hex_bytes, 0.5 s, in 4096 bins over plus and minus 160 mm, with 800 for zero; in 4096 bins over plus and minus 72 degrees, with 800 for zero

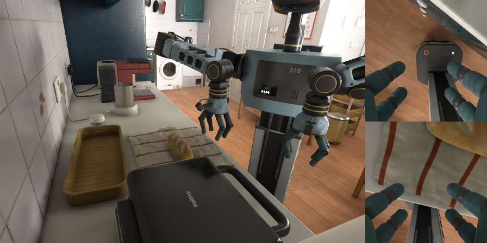R 124 346 703, 0 100 -1, -61 1 79, 50, tips 19 -34 131, 19 32 131, -19 33 131, -19 -32 131. L 362 338 550, 0 100 0, -83 0 56, 49, tips 19 33 131, 19 -32 131, -19 -32 131, -19 32 131. Base. Camera 442, 1 40 92, 100 -3 0

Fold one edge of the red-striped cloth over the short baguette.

7A876C8037EF7FF6CB8BE80080080080081880180081C8028007E78018018088408008008008F7800800800800800800800800800800800800800800800
